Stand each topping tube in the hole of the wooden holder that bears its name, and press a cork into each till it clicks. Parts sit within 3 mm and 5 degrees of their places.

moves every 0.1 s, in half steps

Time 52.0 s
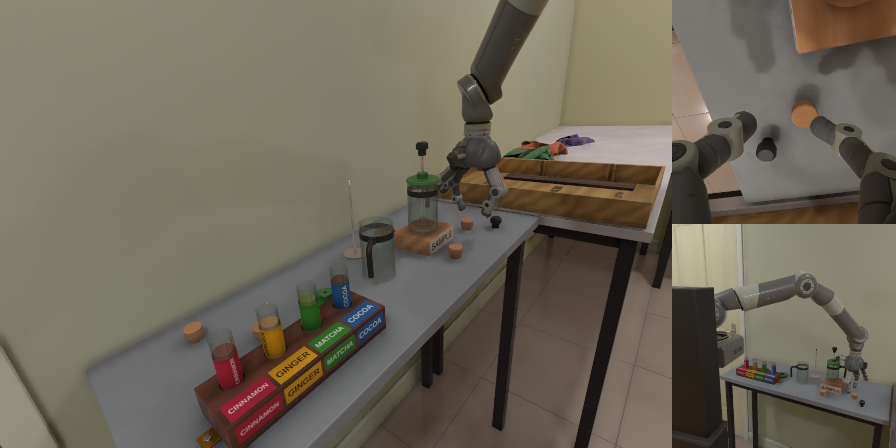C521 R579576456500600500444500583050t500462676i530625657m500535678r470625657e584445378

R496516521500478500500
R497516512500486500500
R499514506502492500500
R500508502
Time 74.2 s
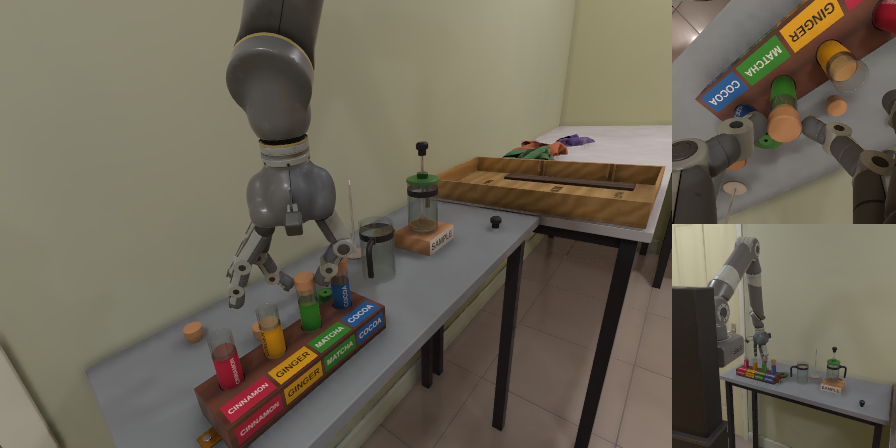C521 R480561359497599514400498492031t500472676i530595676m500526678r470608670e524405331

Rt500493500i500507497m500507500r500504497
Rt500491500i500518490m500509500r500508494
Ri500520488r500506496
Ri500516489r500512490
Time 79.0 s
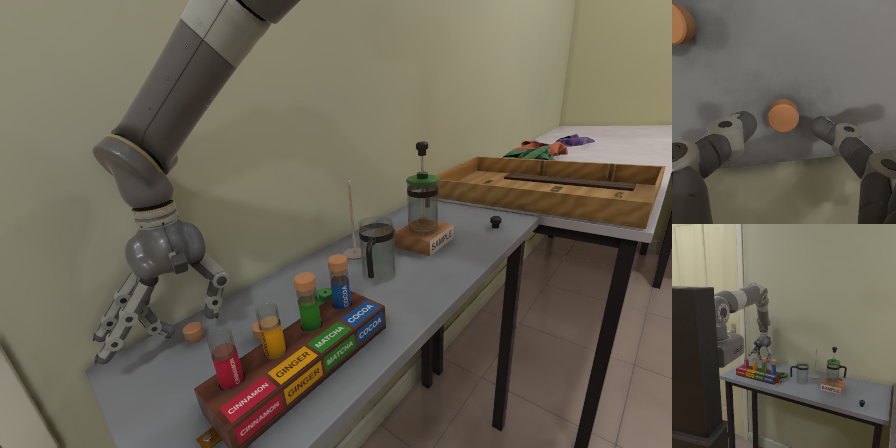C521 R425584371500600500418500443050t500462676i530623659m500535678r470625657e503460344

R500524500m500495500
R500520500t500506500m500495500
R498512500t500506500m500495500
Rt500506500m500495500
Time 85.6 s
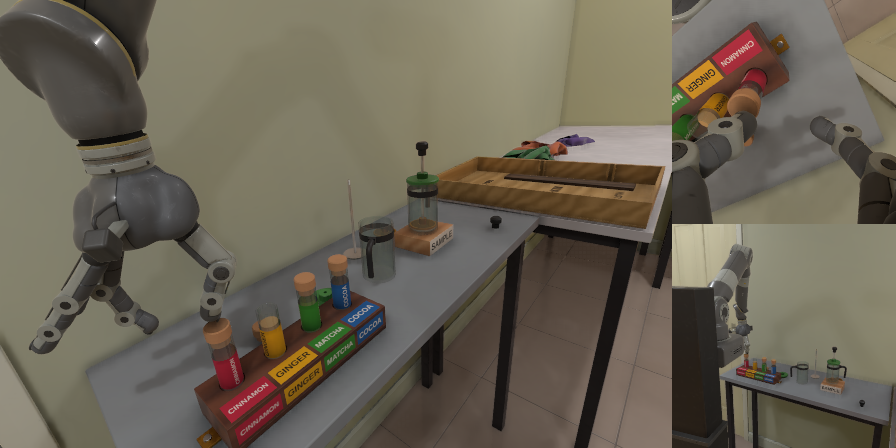C521 R444556334499600507401500483049t500463676i530625657m500535678r470624657e512414325

R500522500
R500530500
R500536500
R500536500
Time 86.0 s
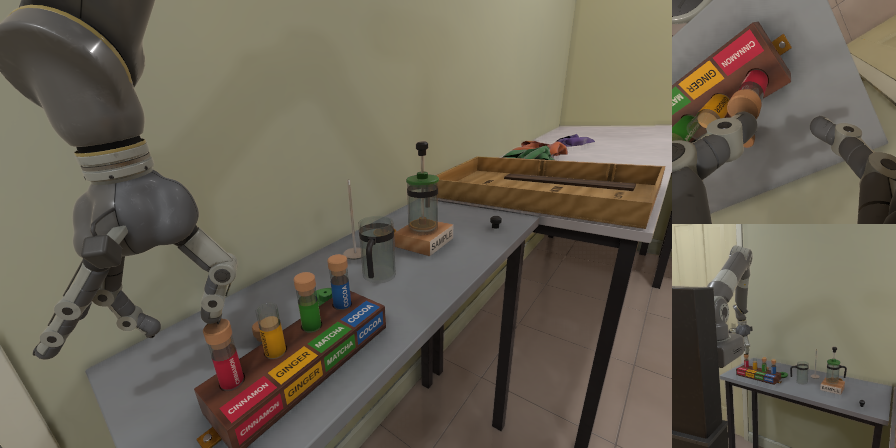C521 R444557334501600507401502483049t500463675i530625657m500535678r470624657e510415325

R500536500
Rt500499502
Rt500499503
hold
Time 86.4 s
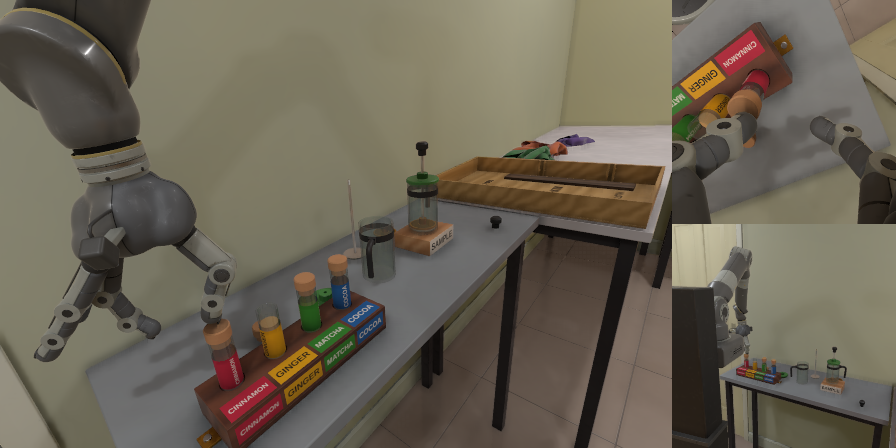C521 R444557334502600507401504483049t500463675i530625657m500535678r470624657e509416324

R500532500
R500524500t500499503
R500512500
R502496502t500499503
R505482508499500508500
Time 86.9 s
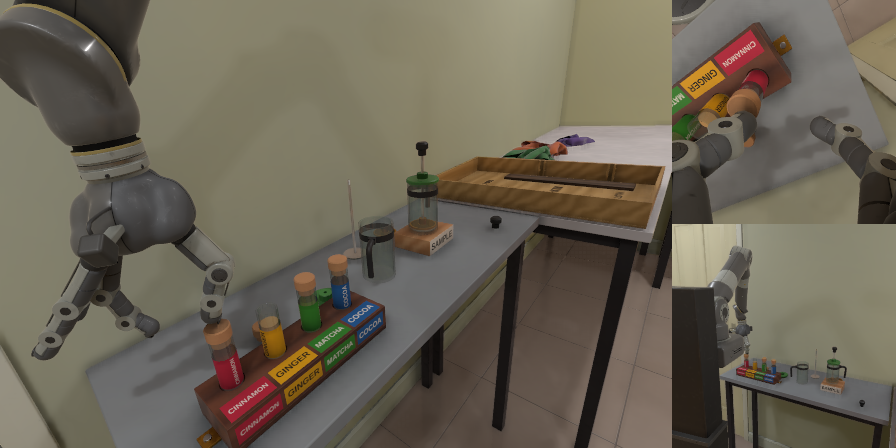C521 R444556334501600507401502483050t500462677i530625657m500535678r470624657e511415324

R511484529497500506500
R519494552494500503500t500501499
R526508576t500501498
R529516589496500500500
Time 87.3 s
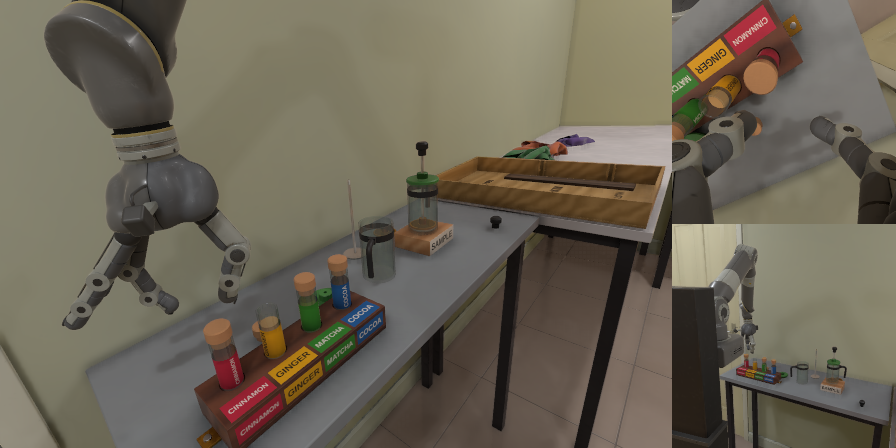C521 R448555345500600505401500483049t500462677i530625657m500535678r470625657e516414331

R533528589496500500500
R531542585496500500500
R523562570
R518576554498500500500
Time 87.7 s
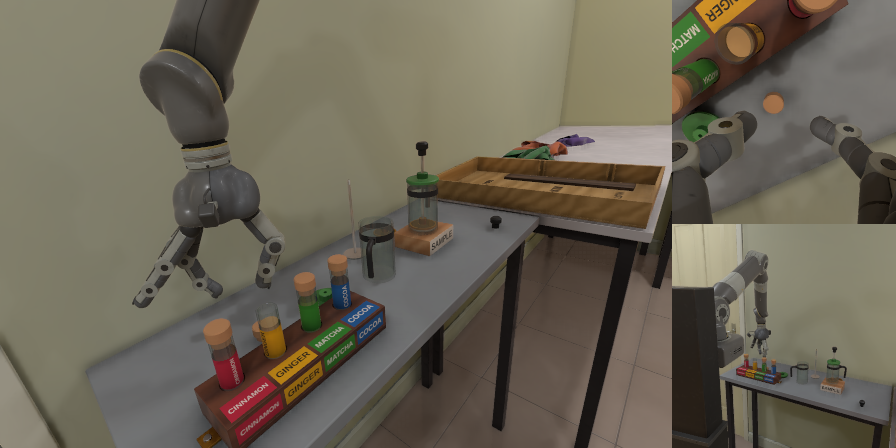C521 R454564363500600502401500483049t500462676i530625657m500535678r470625657e519422343

R513574533498500500500
R508564517e493550527
R503546508500500500500e494536517
R502528502
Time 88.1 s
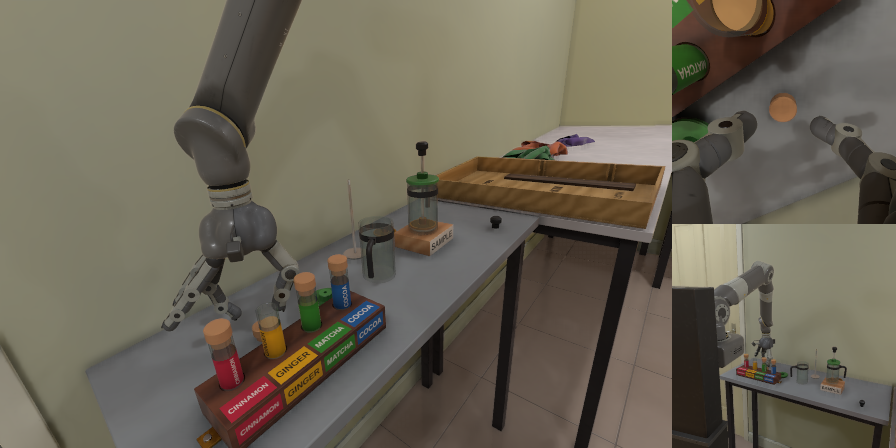C521 R456578368500600500401500483049t500462676i530625657m500535678r470624657e517433349

R500510500
hold
R500500500
hold
hold
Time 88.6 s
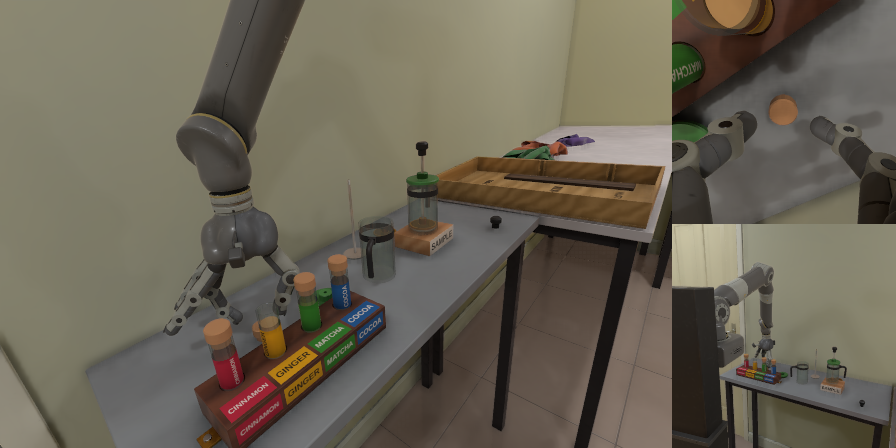C521 R456580368500600500401500483049t500462676i530625657m500535678r470624657e517434349

hold
R500508500
R500518500
R500526500
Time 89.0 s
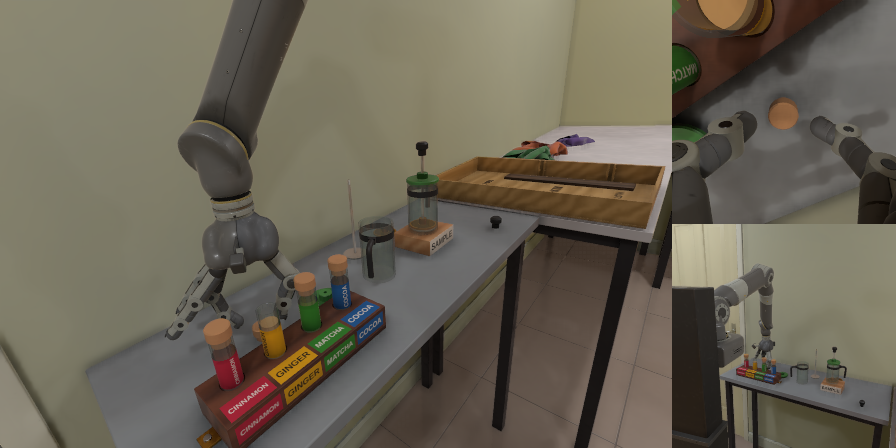C521 R456582368500600500401500483049t500462676i530625657m500535678r470624657e516436350

R500526502t500505500m500496500
R500524500m500495500
R500518500t500506500m500495500
R500512500t500506500m500495500
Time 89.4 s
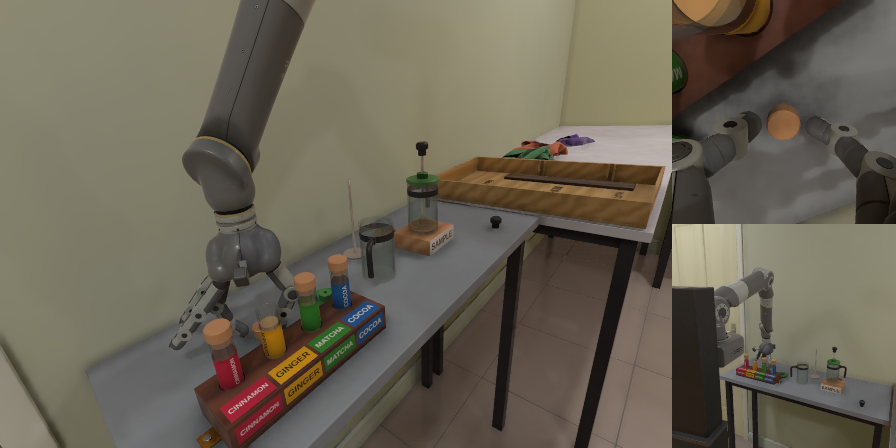C521 R456587368500600500401500483039t500468676i530625657m500530678r470624657e515440350

R500506498t500506500m500495500
R500502498t500506500m500495500
R500500500t500506500m500495500
Rt500506500m500495500
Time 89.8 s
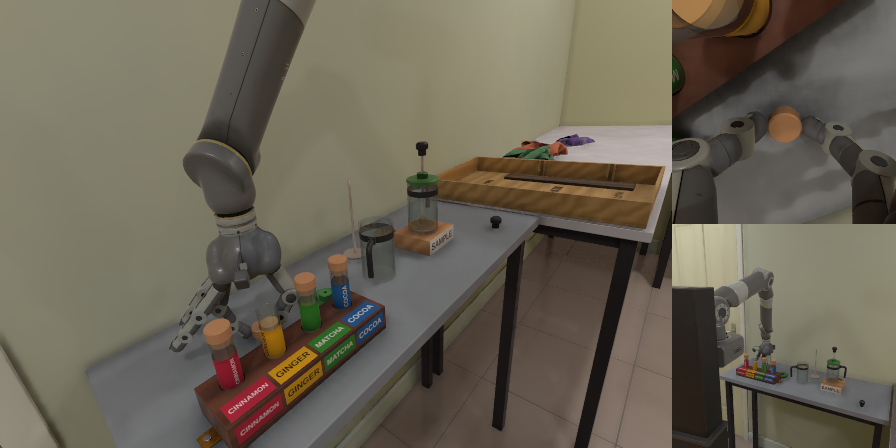C521 R456588368500600500401500483029t500474676i530625657m500526678r470624657e514440350

Rt500503499m500495499
Rt500508497i500497503m500486495r500495504
Rt500513494i500493506m500478491r500493506
Rt500515494i500491508m500476490r500492506
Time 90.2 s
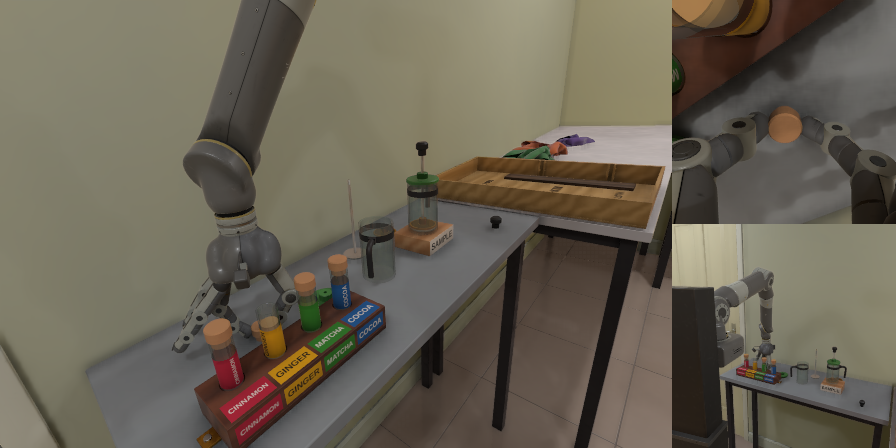C521 R456588368500600500401500483026t500475675i530620661m500524678r470619661e514440350

Rt500515495i500492506m500476491r500492506
R500498500t500515495i500491506r500492506
R500488500i500494504r500492505
R500472500i500499501r500492505
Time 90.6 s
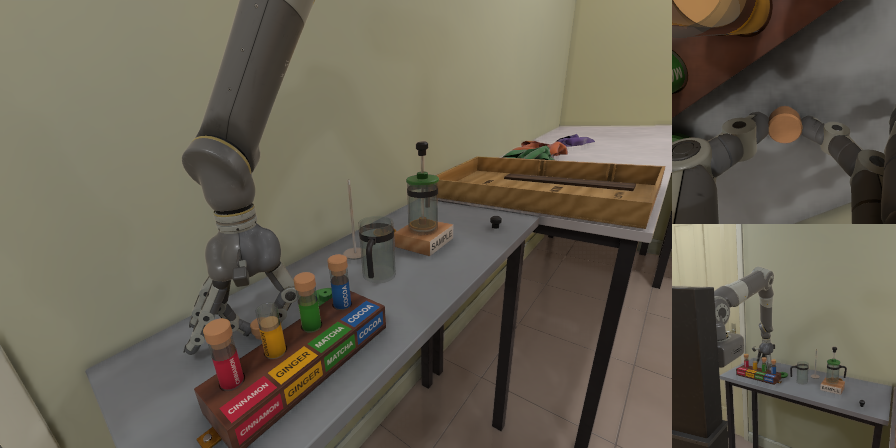C521 R456586368500600500401500483025t500475675i530605672m500524678r470609668e515440350

R502446498r500492505
R503422494500502500500i500503498r500492505
R507406489500504500500r500492504
R510400483498506500500r500491504
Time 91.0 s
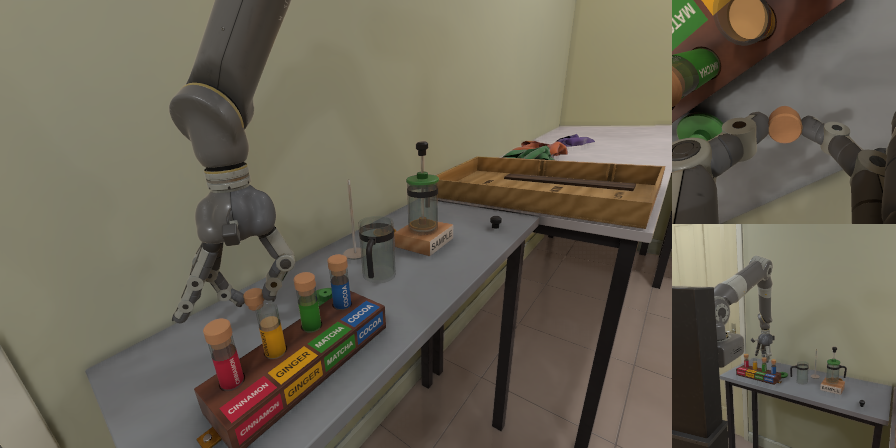C521 R457568366499600501401499485025t500475675i530606671m500524678r470600674e519427347

R515406472498510498500
R520420460500514498500
R528450443500520498500
R533478434500524498500
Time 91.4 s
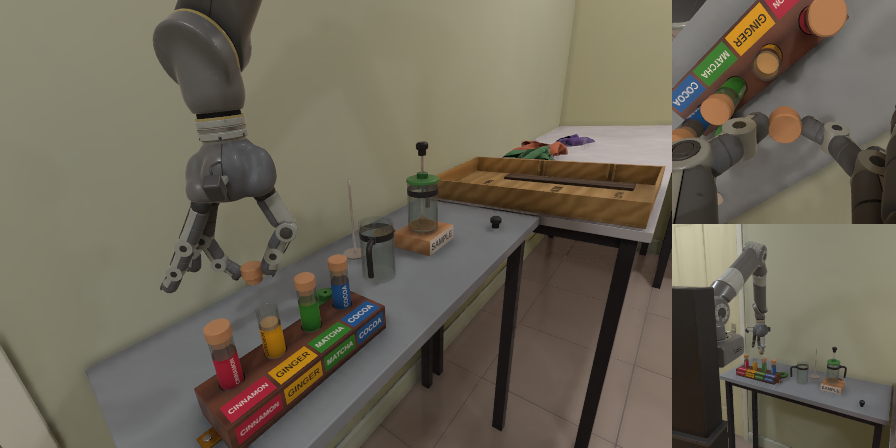C521 R463554356500600501400500497025t500475675i530606672m500524678r470595676e526411339

R534496438500522500500
R527504447498518500500
R519510468498510498500
R507514487500504498500
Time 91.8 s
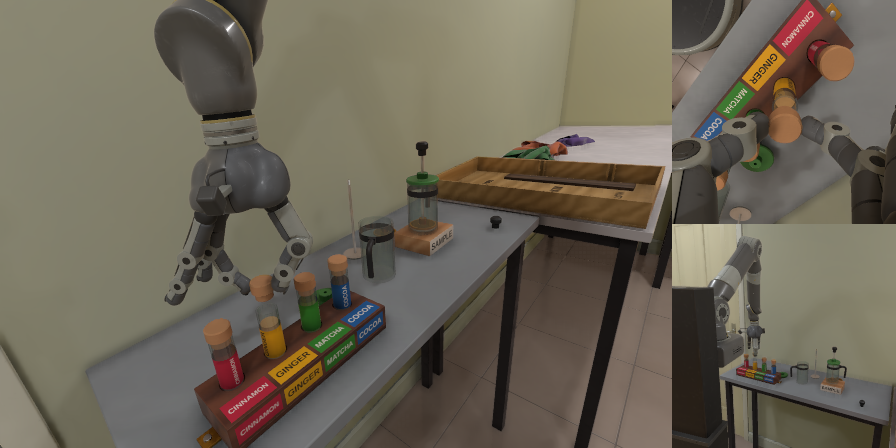C521 R468554347500600501400500508025t500475675i530606672m500524678r470595676e526406333

R502510496
hold
hold
hold
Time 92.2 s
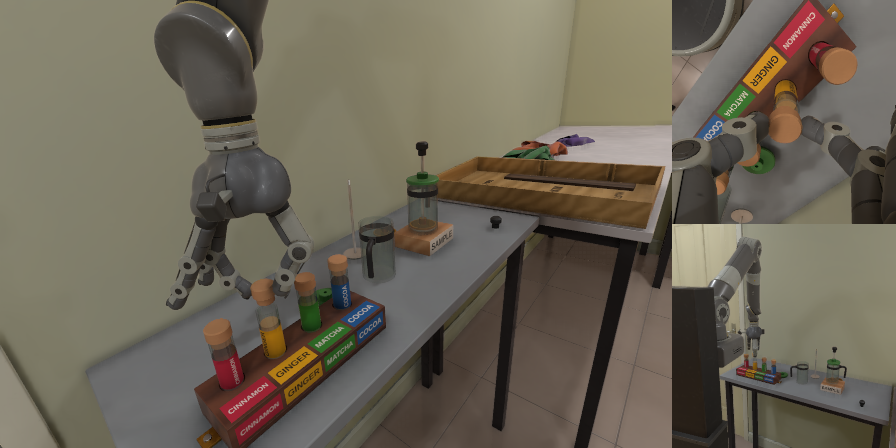C521 R468555346500600501400500509025t500475675i530606672m500524678r470595676e525406333

R500502500
R496504500497500494500
R496508500497500490500
R494510501
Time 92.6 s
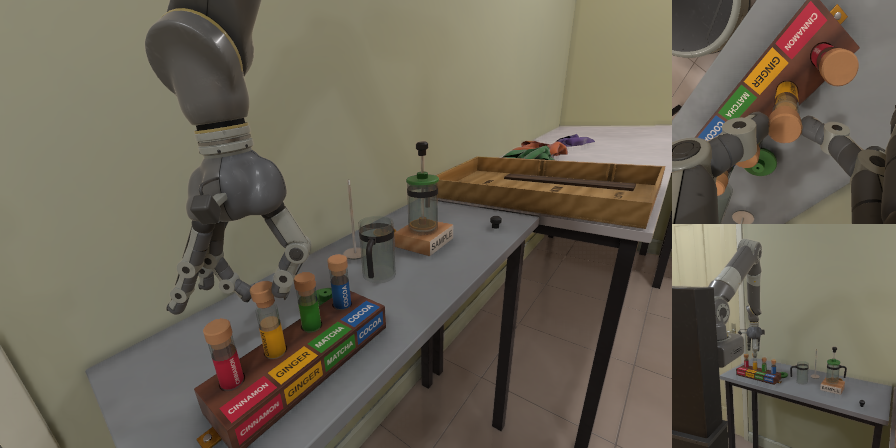C521 R467557346504600499400504509025t500475675i530606672m500524678r470595676e523408334

R498512500500500498500
R500510500
R502510500
R500512502
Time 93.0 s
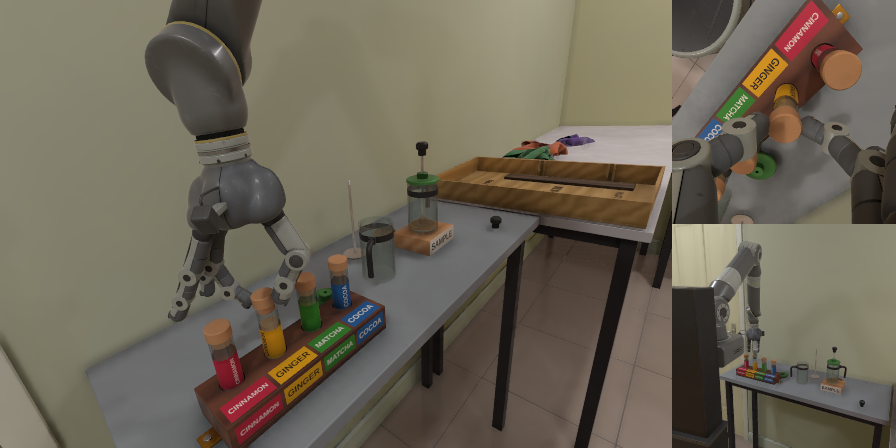C521 R467559346505600499401505509025t500475675i530606672m500524678r470595676e522410334

R500512500
R502510500
R502508500
hold
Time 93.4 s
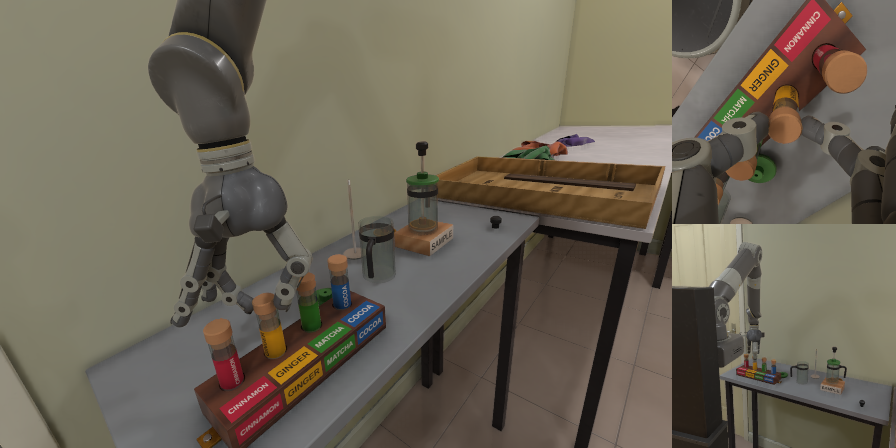C521 R467561346504600499400504509025t500475675i530606672m500524678r470595676e521412334

R500502500
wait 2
Rt500508498i500501499m500486496
R500500500t500501500i500501500m500499500
Rt500499500i500501500m500501500
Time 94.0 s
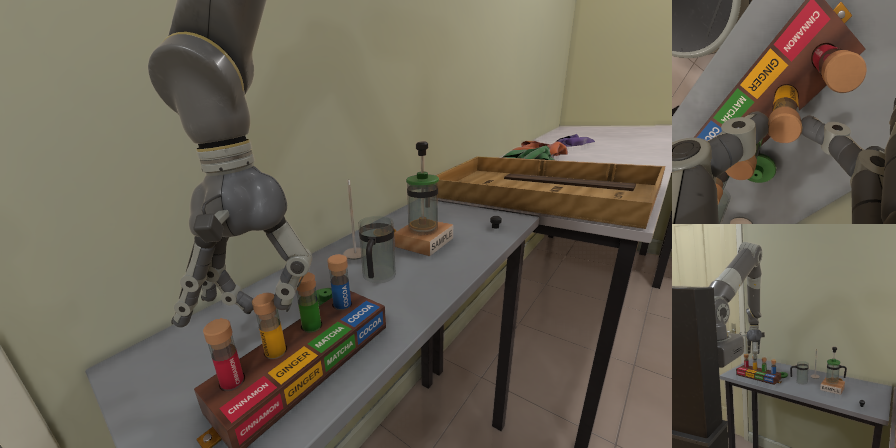C521 R467561346504600499400504509028t500474676i530605672m500525678r470595676e521412334

Rt500498500m500502500
Rt500496500m500503500
Rt500492500i500504497m500507500r500507497
Rt500489500i500508495m500509500r500518490
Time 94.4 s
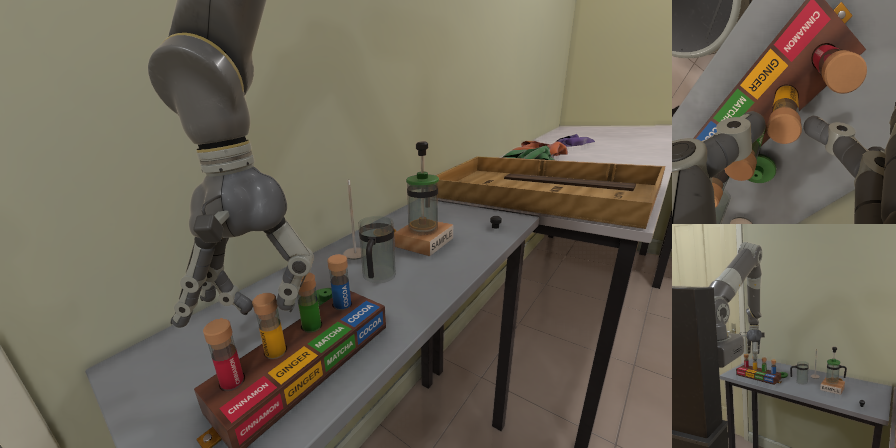C521 R467561346505600499401505509039t500469676i530606672m500531678r470599674e520412334

Rt500492500i500514490r500520489
Ri500511492m500503500r500519488
R500496500m500501500r500512491
R502484500i500505496r500507494
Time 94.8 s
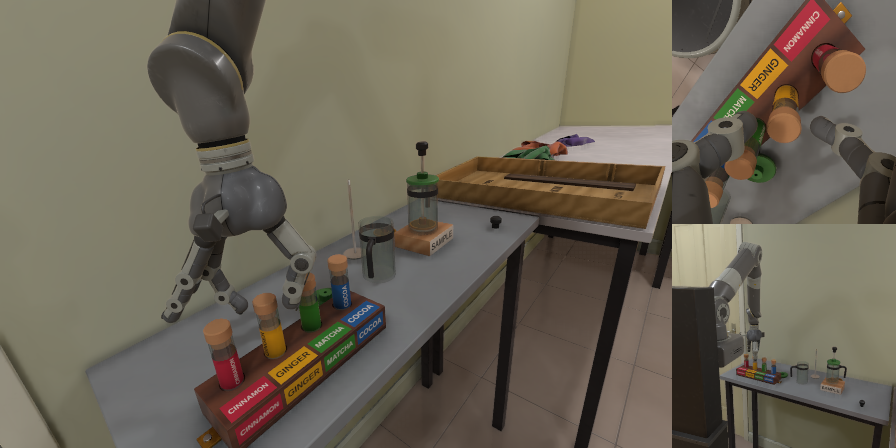C521 R467560346505600499401505509049t500463676i530615665m500535678r470621660e521412334

R500472500502500502500i500505496r500504496
R494470501506500503500i500505496
R482474504508500503500i500505495e504484483
R465484508508500503500i500505495r500501499
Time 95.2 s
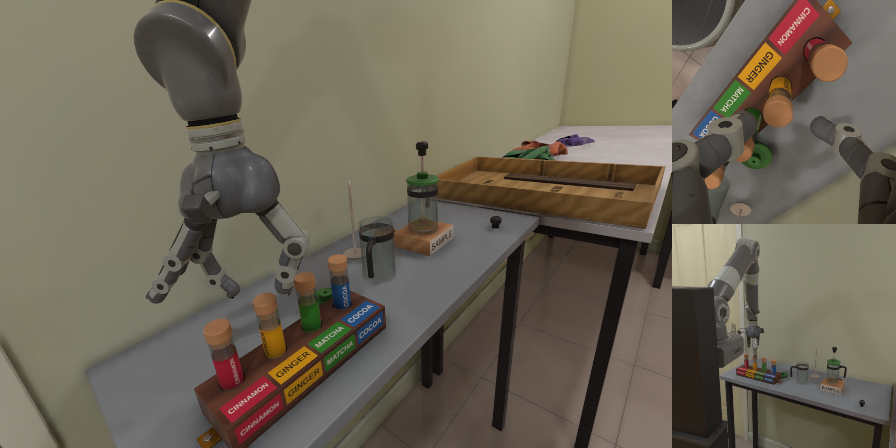C521 R464554347502600504400502509050t500462676i530620661m500535678r470624657e523407331

R453494511508500503500
R463502510
R476510504
R490516503500500502500
